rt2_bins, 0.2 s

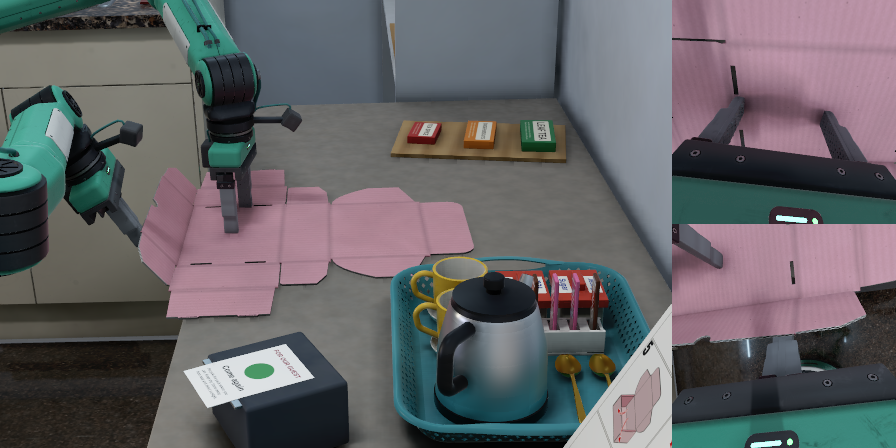R 469 -45 844, 46 16 -88, 8 -99 -14, 0. L 593 99 815, 1 0 -100, -13 -99 0, 88. Base. Camera 773 -1410 1460, -2 91 -41, 100 1 -3

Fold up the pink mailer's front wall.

0 149 128 133 135 152 132 255 128 128 128 128 128 128 51 128 128 128
